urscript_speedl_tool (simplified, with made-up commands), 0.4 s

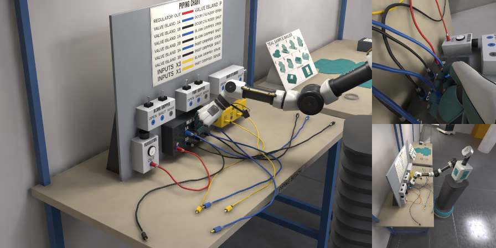R 52 873 1909, -43 81 39, -61 6 -79, 2, tips 18 34 105, 20 58 107, 7 45 63, -10 43 56, -22 42 51. Base. Camera 963, 0 40 92, 100 1 0

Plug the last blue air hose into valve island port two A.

speedl(in_tool([-0.009, 0.000, -0.005, -0.01, -0.49, -0.03]), a=5)
rq_move(255)
set_thumb([-0.002, -0.012, 0.007])
set_index([-0.002, 0.009, 0.005])
set_middle([0.000, 0.000, 0.000])
set_ring([0.000, 0.000, 0.000])
set_little([0.000, 0.000, 0.000])
set_base([0.000, 0.000, 0.000])
